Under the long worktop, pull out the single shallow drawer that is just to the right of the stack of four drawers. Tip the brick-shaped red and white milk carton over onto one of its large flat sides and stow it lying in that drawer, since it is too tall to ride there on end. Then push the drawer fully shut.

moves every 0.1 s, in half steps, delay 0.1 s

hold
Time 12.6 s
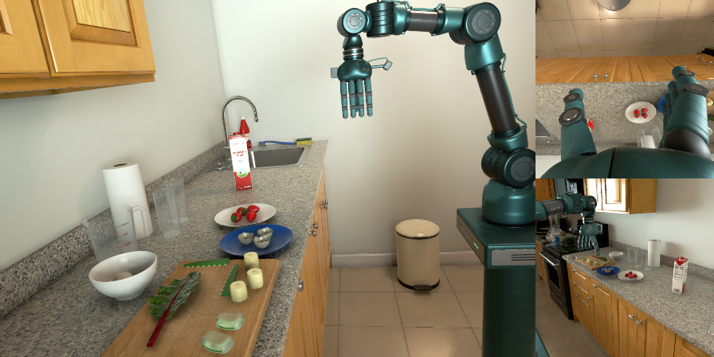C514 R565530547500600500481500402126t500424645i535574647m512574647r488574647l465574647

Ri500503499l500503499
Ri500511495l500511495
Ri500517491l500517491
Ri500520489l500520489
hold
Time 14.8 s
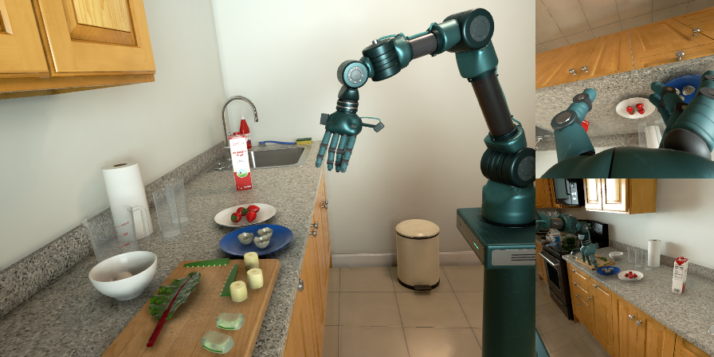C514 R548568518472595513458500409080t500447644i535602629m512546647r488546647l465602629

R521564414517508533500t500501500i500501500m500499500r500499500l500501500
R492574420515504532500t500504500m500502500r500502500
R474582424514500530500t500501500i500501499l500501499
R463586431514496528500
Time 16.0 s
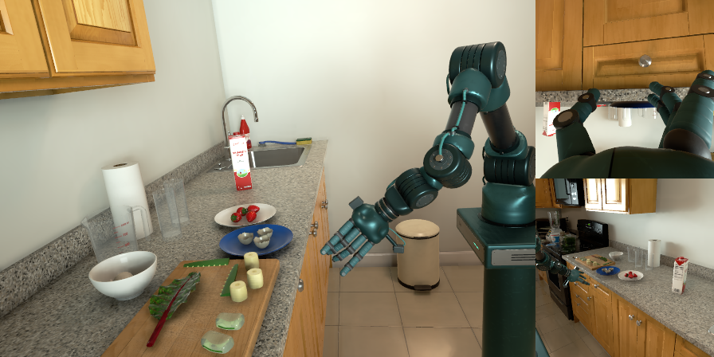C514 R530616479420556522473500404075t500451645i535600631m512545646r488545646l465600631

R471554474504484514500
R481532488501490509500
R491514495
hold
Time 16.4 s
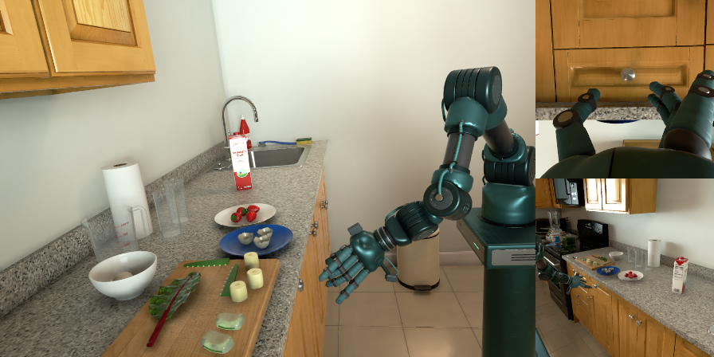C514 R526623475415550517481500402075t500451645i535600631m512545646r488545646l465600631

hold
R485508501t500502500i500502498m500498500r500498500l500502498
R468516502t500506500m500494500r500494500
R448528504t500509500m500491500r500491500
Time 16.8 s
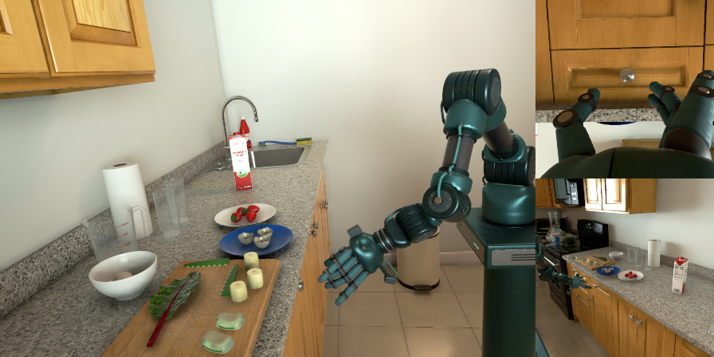C514 R524624475415550517481500402074t500452645i535600631m512544646r488544646l465600631

R439532506t500511500m500489500r500489500
R436530509t500511500m500488500r500488500
R445522507t500511500m500488500r500488500
R456514507t500512500m500488500r500488500
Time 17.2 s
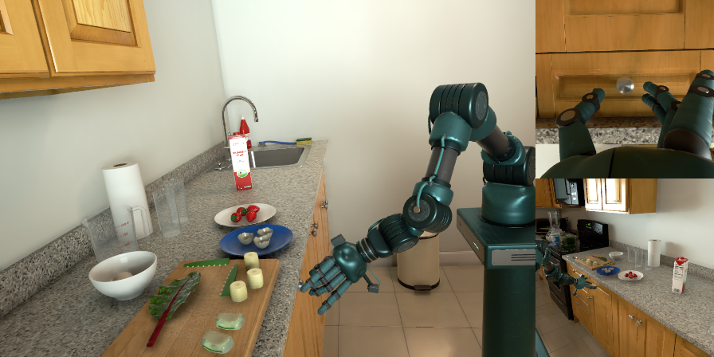C514 R512630476415550517480500402052t500461645i535600632m512532646r488532646l465600632

R467510506t500512500m500488500r500488500
R482506505t500512499m500488500r500488500
R493502502t500513499m500488500r500488500
Rt500513500m500501500r500495500
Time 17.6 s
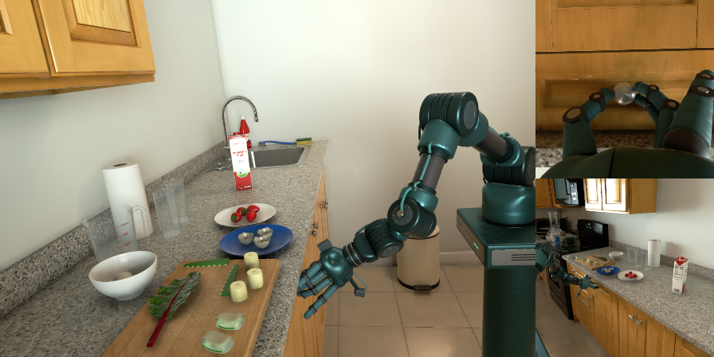C514 R507632477415550517481500402029t500472645i535600632m512520647r488519647l465600632

Rt500506498m500495498r500497498
Rt500517493i500500499m500484493r500488494l500500499
Rt500528486i500497502m500473488r500478489l500497502
Rt500531484i500494504m500472487r500476489l500494504
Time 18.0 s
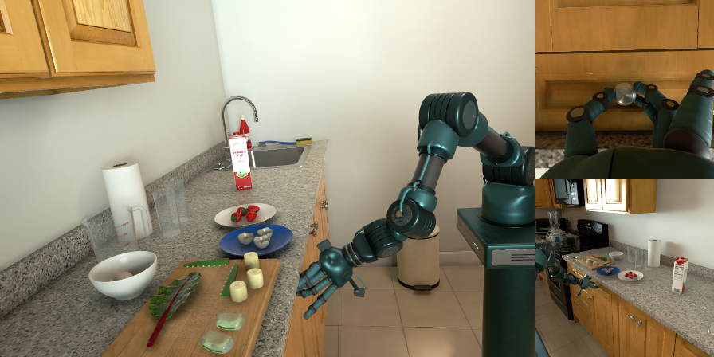C514 R507632477415550517480500402024t500475644i535598633m512519647r488516646l465598633

R503498497t500531484i500495504m500471487l500495504
R514498494t500531485i500497502l500497502
R526498492i500499501l500497502
R540498488i500499501
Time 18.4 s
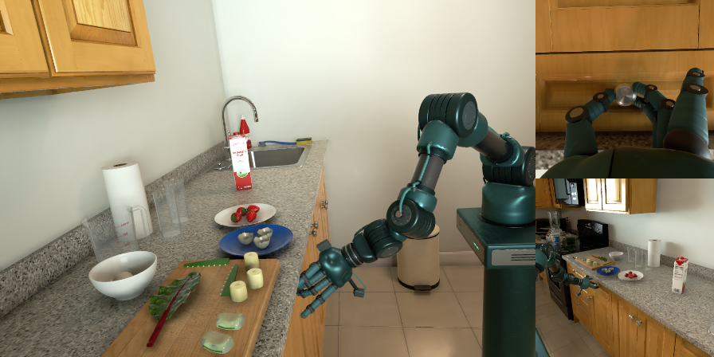C514 R507632477415550517480500402022t500477644i535590639m512519647r488515646l465592638

R557498485i500498501m500472488r500477489l500496503
R580498480i500498501l500495503
R593498478
R600498476l500497502
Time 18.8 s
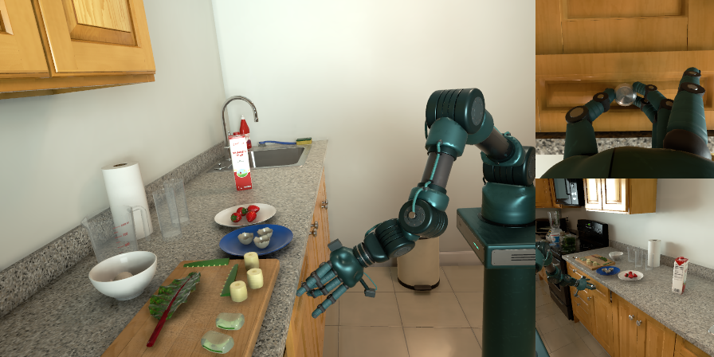C514 R518632475415550516481499402022t500477644i535585642m512519647r488514646l465591639

R607498474l500495503
R612498473
R614498474
R614498474
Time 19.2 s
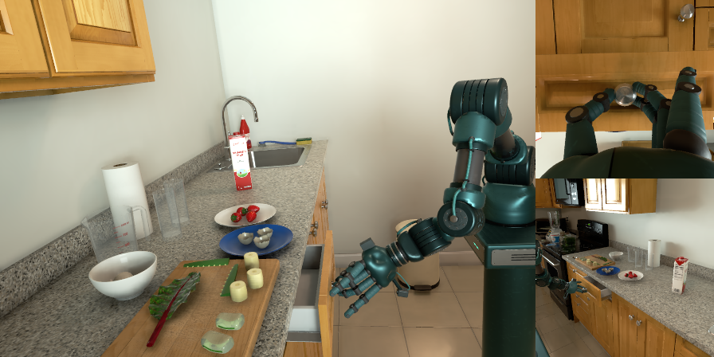C514 R538632471415550516481499402022t500477644i535584643m512519647r488514646l465590639

R614498474
R605498475l500494504
R596498476
R571498481
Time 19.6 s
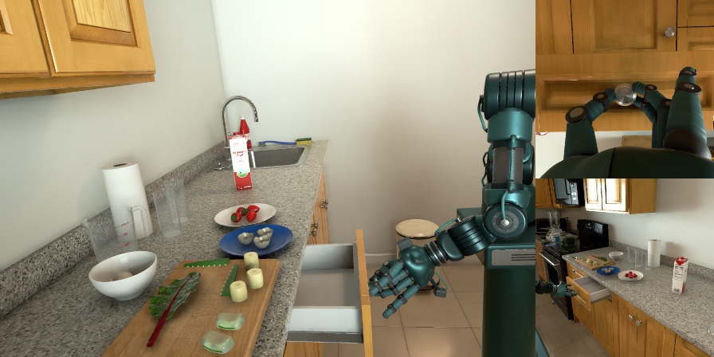C514 R559632467415550516481500402022t500477644i535584643m512519647r488514646l465590639

R551498485l500496502
R526498490
R513498494
Rm500473488l500494504
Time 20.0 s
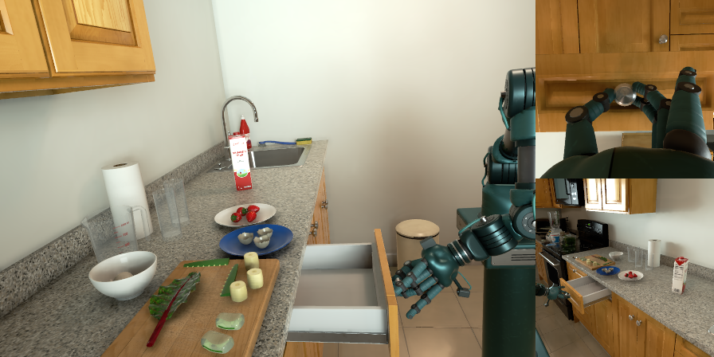C514 R568632466415550516481500402022t500476644i535584643m512519647r488514646l465590639

hold
hold
Rt500522491i500505497m500476490r500490496l500495503
Rt500509500i500502499m500495500r500500501
Rt500482507i500496501m500520506r500519506l500491505
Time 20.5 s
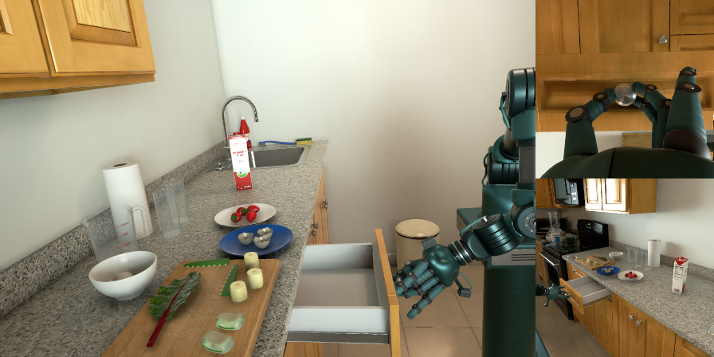C514 R568632465415550516481500402022t500476644i535585643m512519647r488514646l465590639

Rt500456503i500490504m500544503r500550503l500485507
Rt500451500m500544501r500554500
Rt500459495i500494502m500530497
Rt500475494i500497501m500520495r500522495l500492503
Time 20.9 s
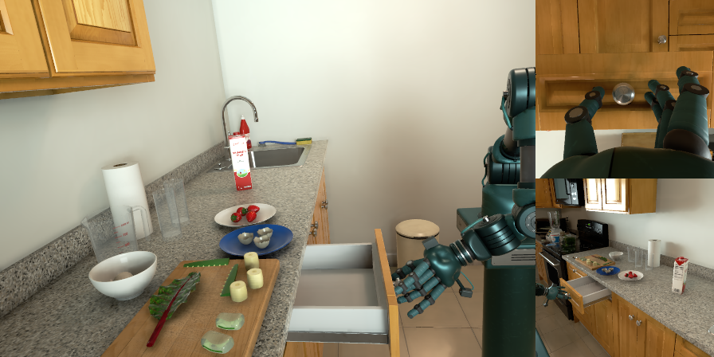C514 R568632465415550516481500402107t500437649i535576646m512561651r488565650l465581644

Rt500486495m500513496r500509497l500491504
Rt500493497m500510497l500490504
R499488504t500499498i500496500m500500498r500498499l500490503
R502466507t500501501i500498501m500500499r500499500l500493503
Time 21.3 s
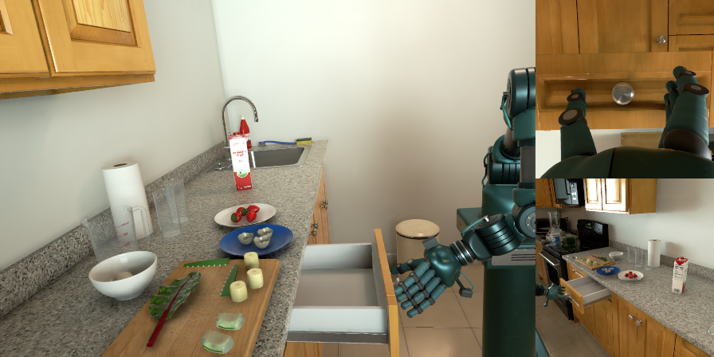C514 R568632465415550516482500402126t500426645i535575646m512573647r488573647l465578645

R505436510t500513504i500494502m500495501r500495501l500490503
R508408513500502500500t500527506i500489503m500490503r500490503l500486504
R509390518t500539505i500484504m500485504r500485504l500483504
R508382521t500533503
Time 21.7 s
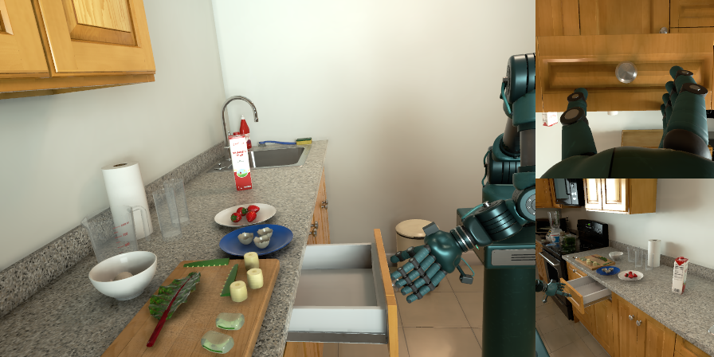C514 R570618467415550516481500402108t500439649i535566649m512566648r488566649l465566649

R504388533t500523500i500492501m500492501r500492501l500492501
R495394547500498500500t500474493i500510496m500510496r500511496l500510496
R485408567r500512496l500512496
R473422584500496500500m500512497
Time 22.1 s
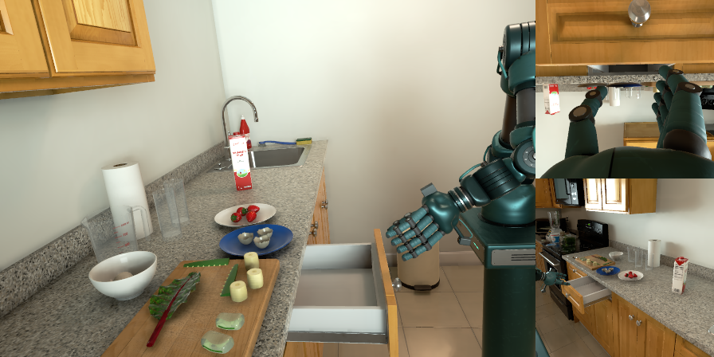C514 R570596474415550515482500402089t500453651i535561649m512560649r488561650l465561649

R463444595500496500500
R456462603500494500500
R452476609500494500500
R452484610500494500500
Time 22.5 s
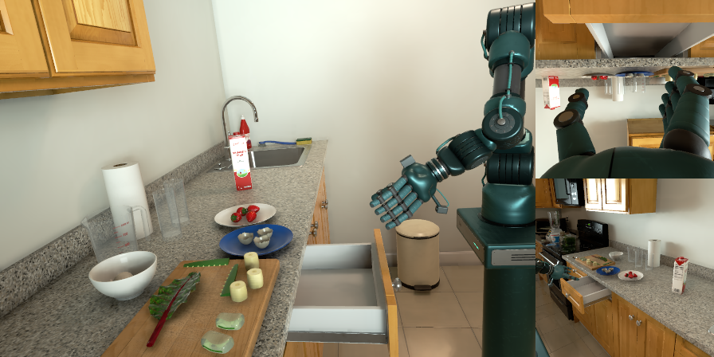C514 R562585493414550512486500401119t500432645i535569647m512569647r488569647l465568647

R450486610500494500500
R450486610500494500500
R450486610500494500500
R451486612500494500500
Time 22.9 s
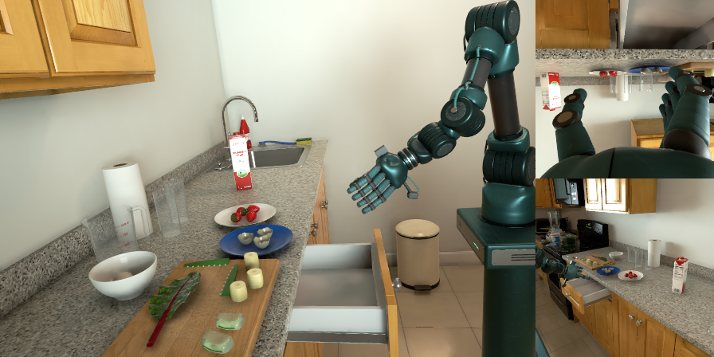C514 R552582515414550509490500401121t500430644i535569647m512569647r488569647l465569646

R450486610500494500500
R450484610500494500500
R450486608500494500500
R452486610500494500500
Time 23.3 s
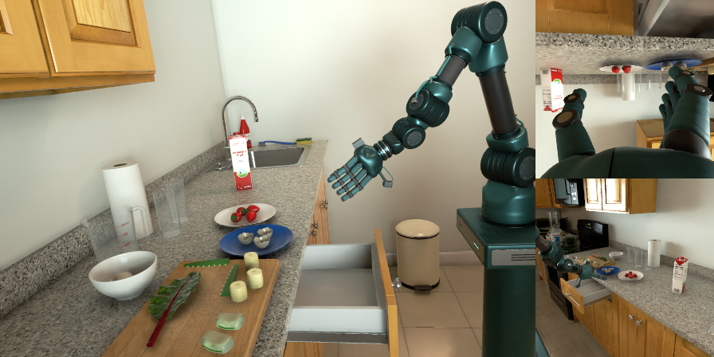C514 R542580537414550505494500400121t500429644i535569647m512569647r488569647l465569646

R449486612500494500500
R450486610500494500500
R450486610500494500500
R450486610500492500500
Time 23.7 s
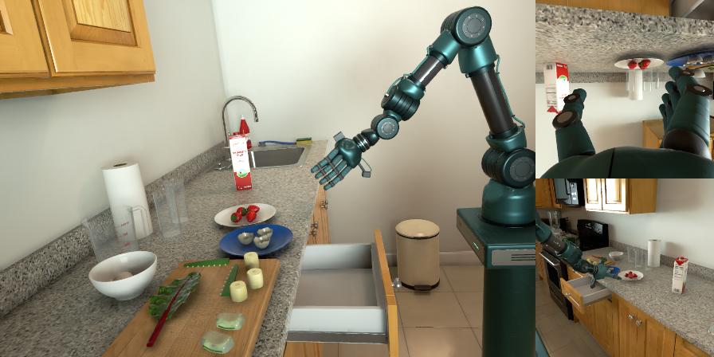C514 R531577559414550502498500400121t500429644i535569647m512569647r488569647l465569646

R450486610500492500500
R450488608500494500500
R450486608499494502500
R450486610499494502500
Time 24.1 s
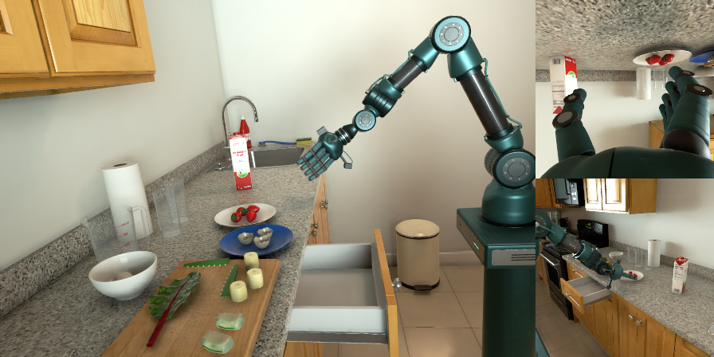C514 R521574581414550498503500400121t500429644i535569647m512569647r488569647l465569646

R452486610500494500500
R450488610500494500500
R450486610500494500500
R450486610499494502500
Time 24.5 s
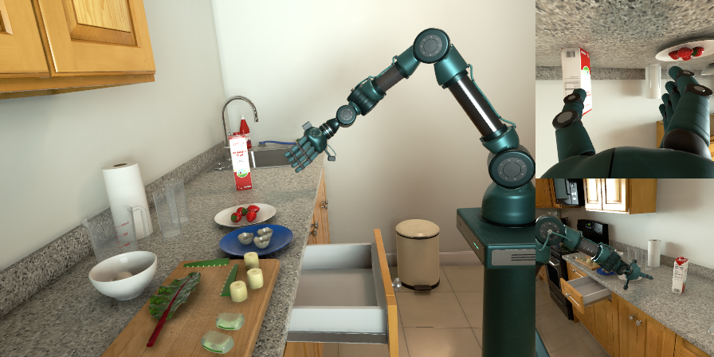C514 R511571602414550494507500400121t500429644i535569647m512569647r488569647l465569646

R450486610499494502500
R450488610499494502500
R451486606500494500500
R451486606500494500500
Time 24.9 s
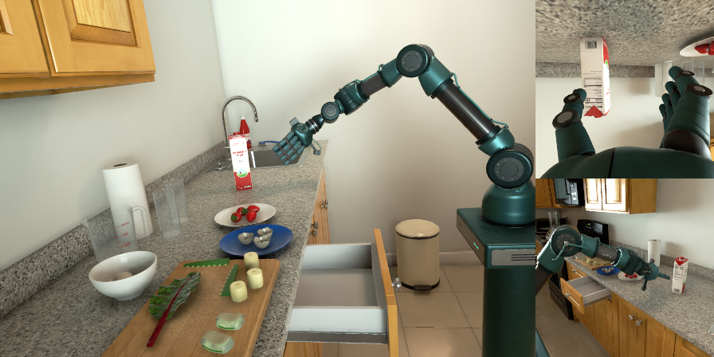C514 R501569624414550490512500401121t500429644i535569647m512569647r488569647l465569646

R458488590
R470492568501498503500
R481494540501498503500
R491498520
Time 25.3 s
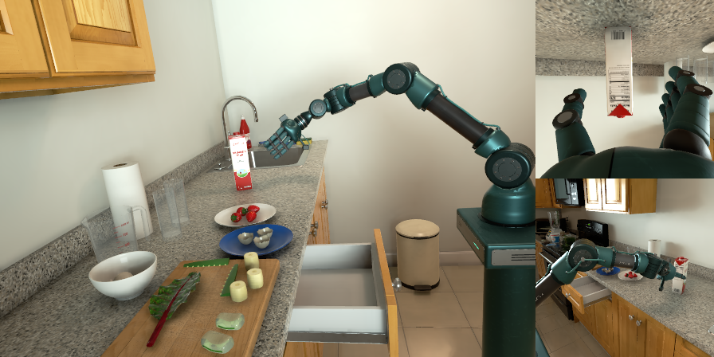C514 R494567640415550487515500401121t500429644i535569647m512569647r488569647l465569646

hold
hold
hold
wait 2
R498500499
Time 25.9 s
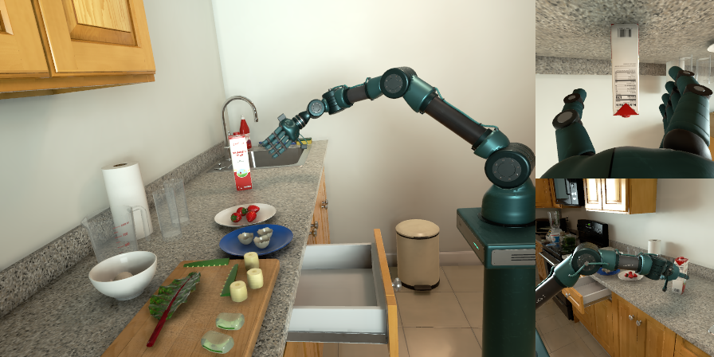C514 R493566642414550487515500401121t500429644i535569647m512569647r488569647l465569646

hold
R498500499
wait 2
R484508497498500506500t500504500i500497500m500497500r500498500l500496500
R466518493498500512500t500508500i500493500m500494500r500494500l500493500
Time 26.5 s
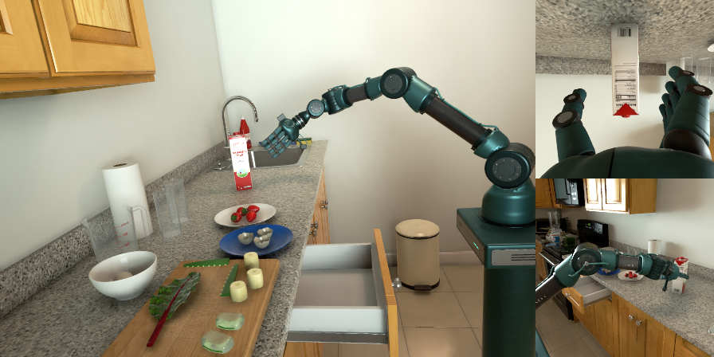C514 R491567641413548487515500401118t500431644i535567647m512568647r488568647l465567647

R444532490497500516500t500511500i500490500m500491500r500491500l500490500
R432536489498500520500t500510500i500489500m500489500r500490500l500489500
R424540488498500518500t500508500i500489500m500489500r500490500l500489500
R427534487499500516500t500506500i500489500m500489500r500490500l500488500
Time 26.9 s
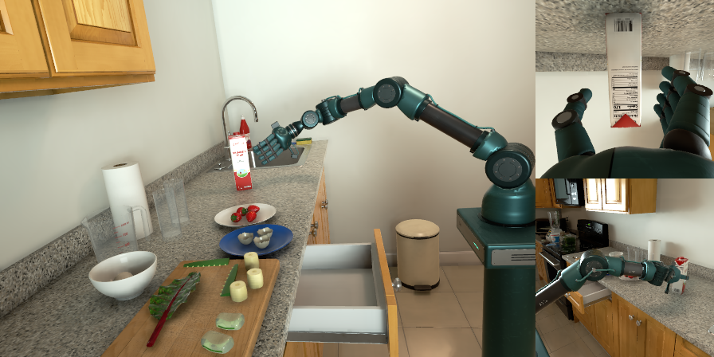C514 R479573639409538486515500401099t500440645i535556647m512557647r488558647l465556647

R434526491499502510500t500505500i500488500m500489500r500490500l500488500
R439524493t500506500i500488500m500489500r500490500l500488500
R450516492t500507500i500488500m500489500r500490500l500488500
R460514493t500509500i500488500m500489500r500489500l500488500
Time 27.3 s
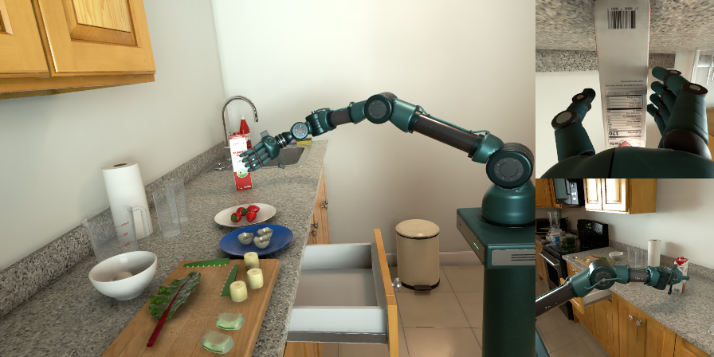C514 R467578637407535486514500401082t500445645i535542647m512544647r488546647l465542647

R476508496t500510500i500490500m500488500r500489500l500495500
Rt500511500i500500499m500495500r500489500l500500501
Rt500511500i500502500m500495500r500495500l500502500
Rt500499500i500499500m500499500r500500499l500499500
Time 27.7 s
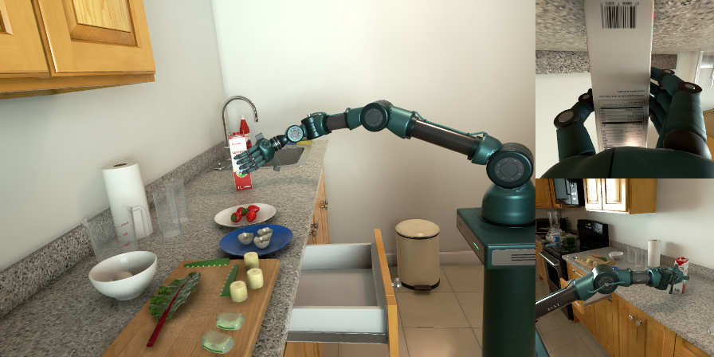C514 R464579637407534486514500401065t500453645i535538646m512537647r488536647l465538647

Rt500508499i500494500m500494499r500495499l500494499
Rt500519497i500489499m500489498r500490498l500490499
Rt500529494i500487498m500486497r500486498l500488498
R502498501
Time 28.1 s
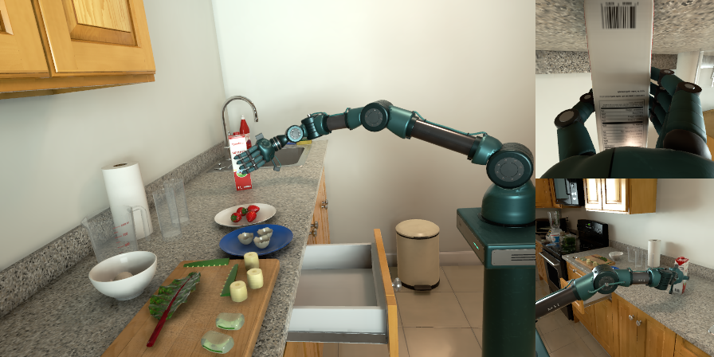C514 R464579637407534487514500401062t500455645i535536647m512535647r488535647l465535647

R502486501t500530494i500486498m500484498r500485498l500487498
R503470499
R506448500m500485497
R515432501
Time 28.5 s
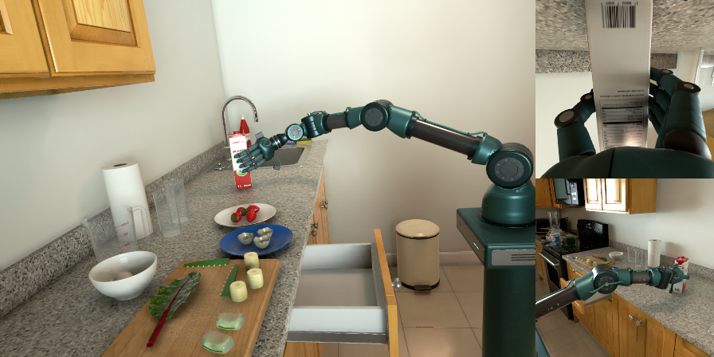C514 R464575637407535486514500401060t500456644i535535647m512534647r488534647l465534646

R526432504
R532442504
R530458504
R525472502
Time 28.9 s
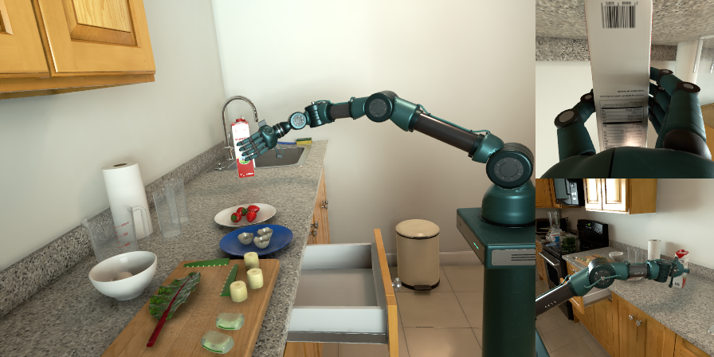C514 R470564638407534487514500401060t500456644i535535647m512534647r488534647l465533646

R514484502
hold
hold
hold
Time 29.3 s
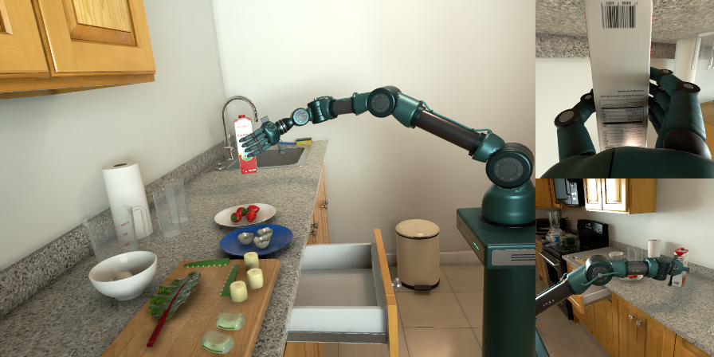C514 R471563638407534487514500401060t500456644i535535647m512534647r488534647l465533646

hold
hold
R502496501
hold
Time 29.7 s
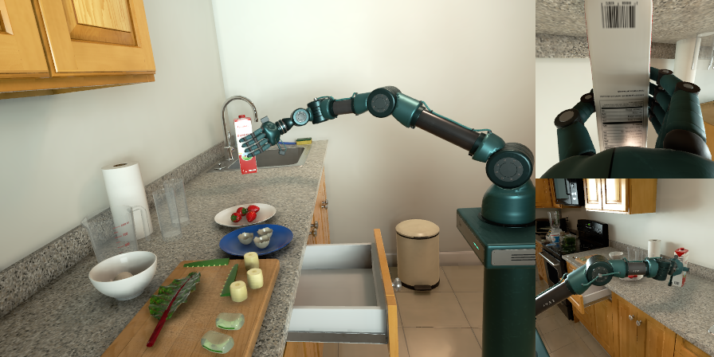C514 R471563638407534487514500401060t500456644i535535647m512534647r488534647l465533646

hold
R510494482497504497500
R521490461492508493500
R533482431487514487500
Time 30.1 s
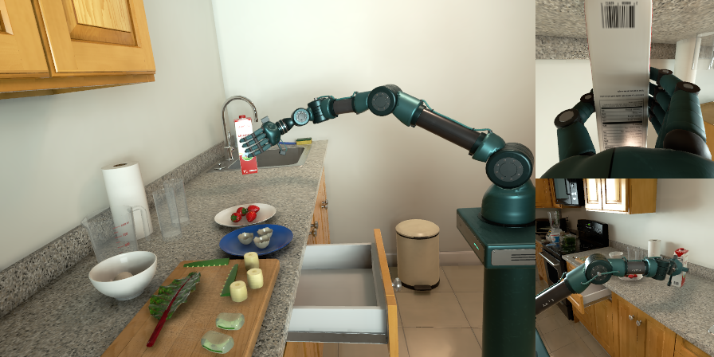C514 R474562633408536489511496401060t500456644i535534647m512534647r488534647l465533646

R544484417482520484500
R550480398479522481500
R553482395478524478500
R552482391478524478500
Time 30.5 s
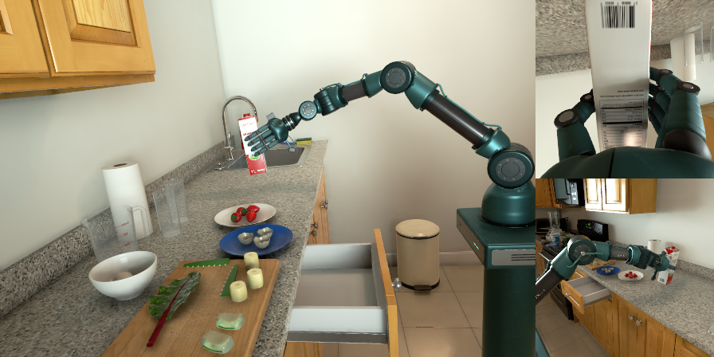C514 R482560617411546496496483402060t500455644i535534647m512534647r488533647l465533646

R552484391478526478500
R550486390478526478500
R548488390476526477500
R548492391476526477500
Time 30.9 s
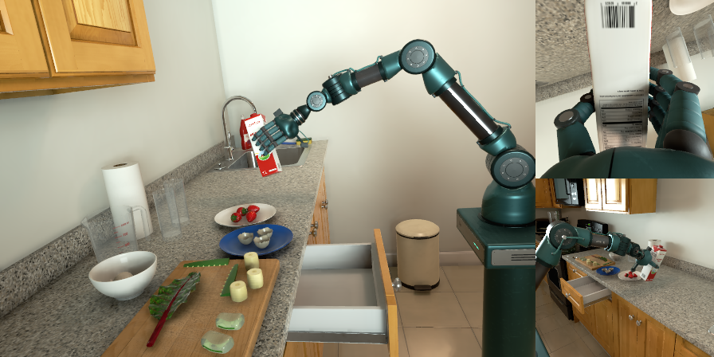C514 R494558593420560503473468409060t500455644i535534647m512534647r488533647l465533646

R546494391476526477500
R543496392478524478500
R543498394478524478500
R541502393476526477500
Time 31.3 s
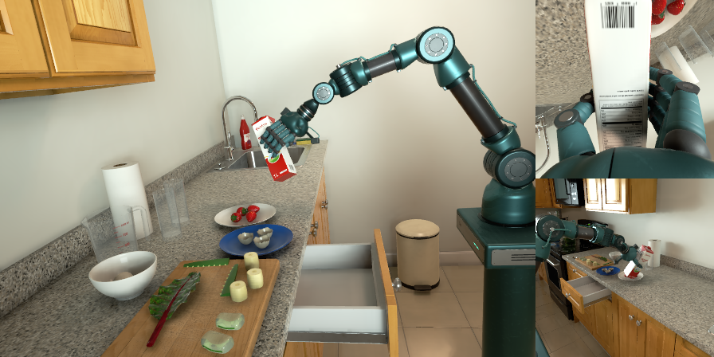C514 R502558574429570506455461420060t500455644i535534647m512534647r488533647l465533646

R538506395476526477500
R536508394476524477500
R536508396476524477500
R534512395476526477500
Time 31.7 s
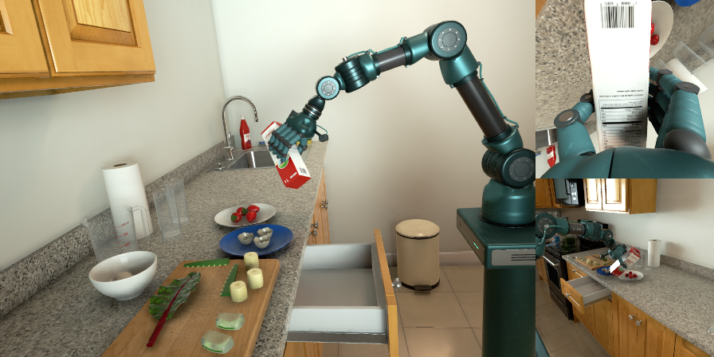C514 R509561553442581505436457436060t500455644i535534647m512534647r488533647l465533646

R532516395476526477500
R531518397476524477500
R530520400477524480500
R529524398476526477500
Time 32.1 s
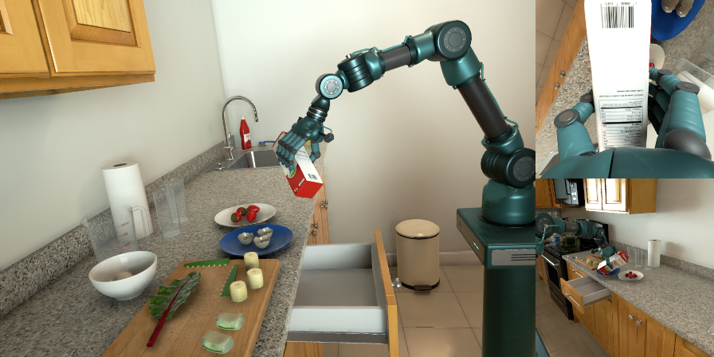C514 R516565533455589500420459456060t500455644i535534647m512533647r488533647l465533646

R526526399476526477500
R524528399476524477500
R524528399475524479500
R522532398475526479500
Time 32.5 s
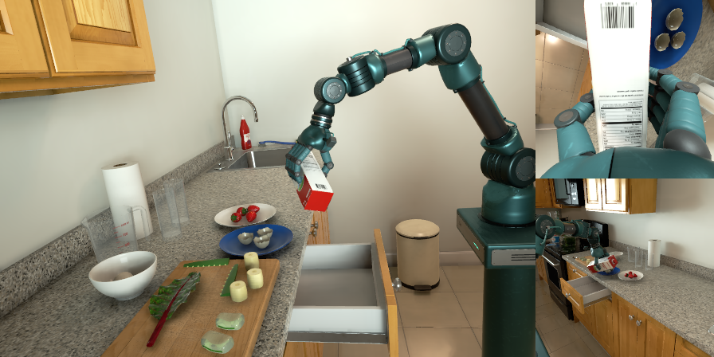C514 R522573510470595491407468480060t500455644i535534647m512533647r488533647l465533646

R521532402475526479500
R522534400476524477500
R523534404476524477500
R523542402475524479500
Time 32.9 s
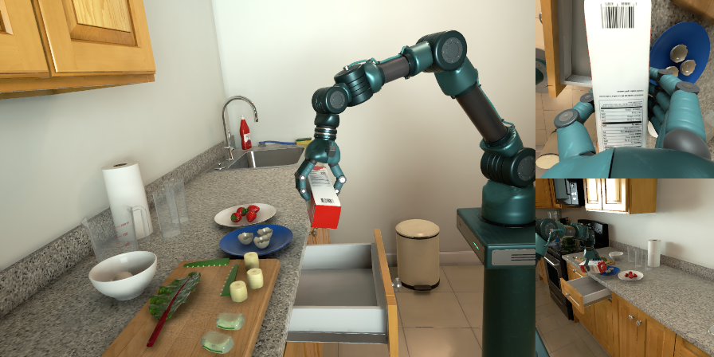C514 R526579492480596482402479498060t500455644i535534647m512534647r488533647l465533647

R522550406475524479500
R518568418478522482500
R516584432482518484500
R513598454487512489500
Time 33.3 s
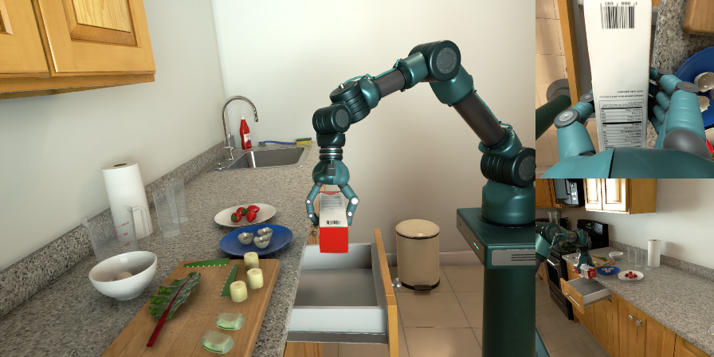C514 R530593475488595471401493516060t500455644i535534647m512534647r488533647l465533647

R507608473490508493500
R502612488
R501612498
R501600503
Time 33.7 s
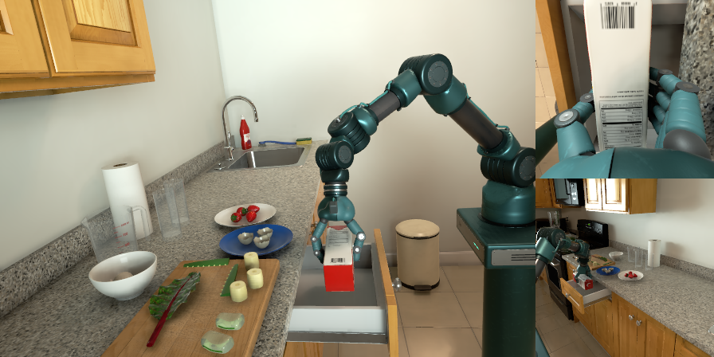C514 R531616470490594467402497519060t500455644i535534647m512534647r488533647l465533647

R501586503
R500562500
R499540502
R499524502
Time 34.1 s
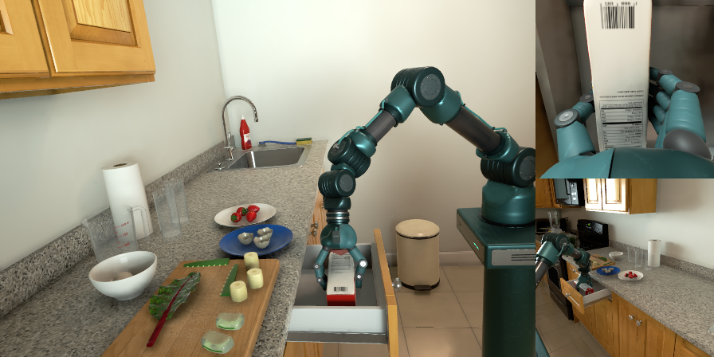C514 R531630471490594467402497519060t500455644i535534647m512534647r488533647l465533647

R501514503
R502506501
hold
hold
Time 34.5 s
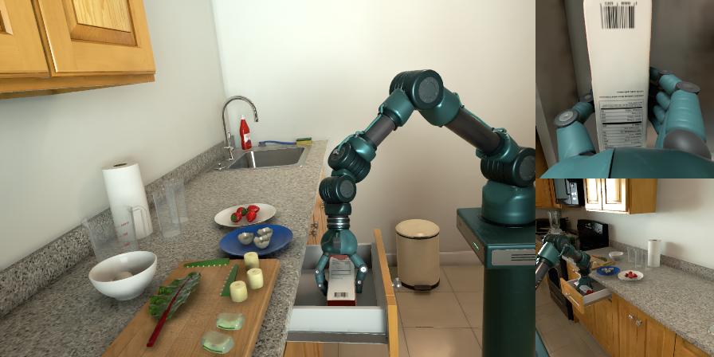C514 R531632471490594467402496519060t500455644i535534647m512534647r488533647l465533647

R500504500t500516499i500494499m500493499r500494499l500494499
R500502500t500499500i500499500m500499500r500499500l500499500
R500500500i500501500m500501500r500501500l500501500
R500500500
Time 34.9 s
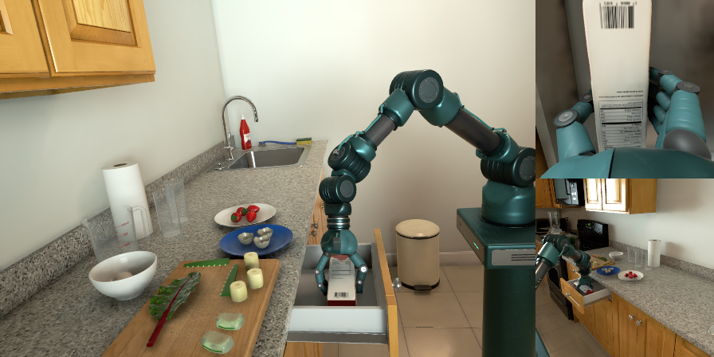C514 R531632471490594467402496519064t500452644i535535647m512534647r488534647l465534647

R500498500t500501500i500501500m500501500r500501500l500501500
Rt500501500i500501500m500501500r500501500l500501500
R500496500t500497500i500506500m500505500r500506500l500506500
R500490500t500493500i500513500m500513500r500512500l500512500
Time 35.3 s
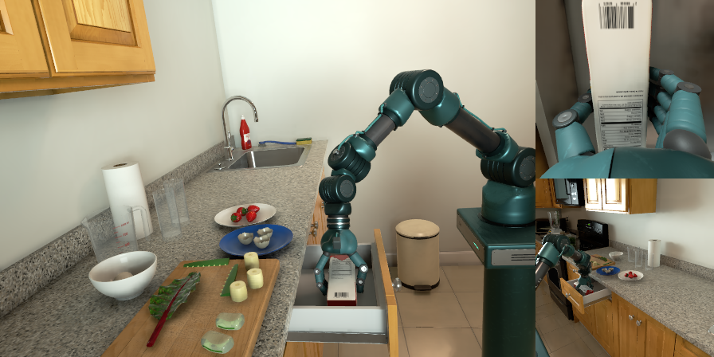C514 R531632471490594467402497519067t500451644i535537647m512536647r488536647l465536647

R500472500t500488500i500515500m500515500r500515500l500515500
R500452500t500491500i500511500
R500422500t500496500
R503402499t500500499
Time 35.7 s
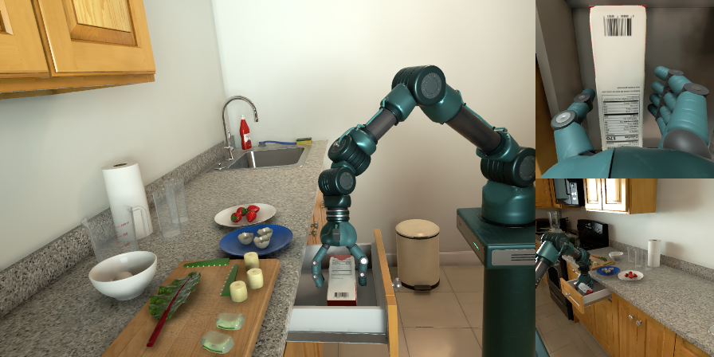C514 R531623471490594467402497519089t500442645i535550647m512550647r488550647l465550647

R511386493503500505500t500502500
R525388481507502511500t500503500
R552410462513504519500t500503500
R575440449519506527500
